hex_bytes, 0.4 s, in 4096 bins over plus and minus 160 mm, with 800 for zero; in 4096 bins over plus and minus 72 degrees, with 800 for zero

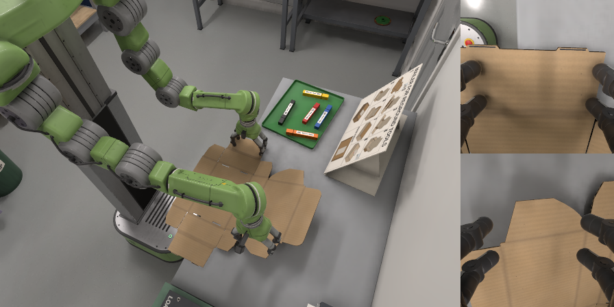R -1 949 323, 8 100 -4, -89 9 44, 79, tips 18 -48 147, 18 47 147, -18 48 147, -18 -47 146. L -15 1083 760, 0 100 0, 90 0 -44, 100, tips 18 58 147, 18 -59 146, -18 -58 146, -18 58 146. Base. Camera 1900, -7 83 55, 100 9 0

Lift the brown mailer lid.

820781ADE8008008005F48008008008008008008008008008008008007FF80480280080080051B80080080080081680E80080F80480080780C800800800
